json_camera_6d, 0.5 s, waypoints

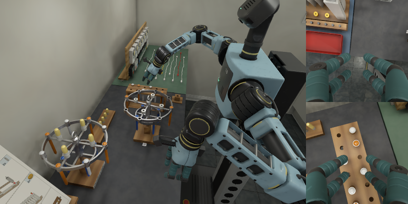R -35 -148 1224, -43 59 68, 41 -54 73, 33, tips 19 -24 131, 19 24 131, -19 24 131, -19 -24 131. L 61 203 561, -24 75 62, 7 -62 78, 23, tips 18 19 131, 19 -19 131, -19 -19 131, -19 20 131. Base. Camera 854, 4 -79 -61
{"right": {"position": [-0.035, -0.148, 1.224], "rotation": [-0.804, -0.595, 0.012, 0.412, -0.543, 0.732], "gripper": 0.033, "thumb": [0.019, -0.024, 0.131], "index": [0.019, 0.024, 0.131], "middle": [-0.019, 0.024, 0.131], "ring": [-0.019, -0.024, 0.131]}, "left": {"position": [0.061, 0.203, 0.561], "rotation": [-0.969, -0.229, -0.097, 0.069, -0.619, 0.782], "gripper": 0.023, "thumb": [0.018, 0.019, 0.131], "index": [0.019, -0.019, 0.131], "middle": [-0.019, -0.019, 0.131], "ring": [-0.019, 0.020, 0.131]}, "base": [0.000, 0.000, 0.000]}

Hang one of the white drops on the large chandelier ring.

{"right": {"position": [-0.027, -0.150, 1.244], "rotation": [-0.805, -0.593, 0.013, 0.414, -0.546, 0.728], "gripper": 0.032, "thumb": [0.019, -0.024, 0.131], "index": [0.019, 0.024, 0.131], "middle": [-0.019, 0.024, 0.131], "ring": [-0.019, -0.024, 0.131]}, "left": {"position": [0.061, 0.203, 0.561], "rotation": [-0.968, -0.231, -0.093, 0.072, -0.619, 0.782], "gripper": 0.023, "thumb": [0.018, 0.020, 0.131], "index": [0.019, -0.019, 0.131], "middle": [-0.019, -0.020, 0.130], "ring": [-0.019, 0.020, 0.131]}, "base": [0.000, 0.000, 0.000]}
